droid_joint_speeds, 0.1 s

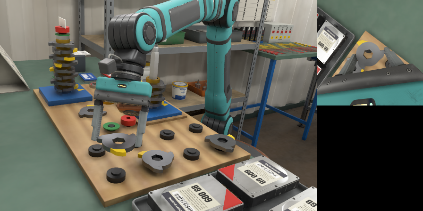R joints -40 17 82 11 57 154, 702 578 955, 22 39 -89, 88 -48 0, 81. Camera 833 1107 1255, -35 -86 -38, -93 35 8

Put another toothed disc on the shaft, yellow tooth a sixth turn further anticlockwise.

[0.07, -0.30, 0.07, -0.08, 0.19, 0.20, 0.39]
